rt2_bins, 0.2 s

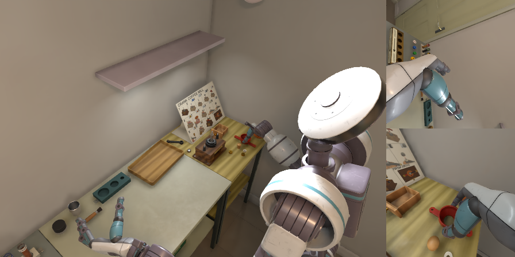R 539 -565 847, 37 9 -93, 22 -97 0, 44, tips 21 13 153, 21 101 155, 9 54 82. L 541 542 1251, 88 -47 11, -47 -80 36, 119, tips 21 14 152, 30 -130 154, 6 -130 154. Base. Camera 38 754 2001, 46 -63 -63, -79 -62 4

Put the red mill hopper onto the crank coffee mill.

0 133 130 138 128 128 145 192 128 128 128 128 128 128 128 128 128 128 128 128 128 128 128 0 128 128 128 128 128 128 128 128 128 128 128 128
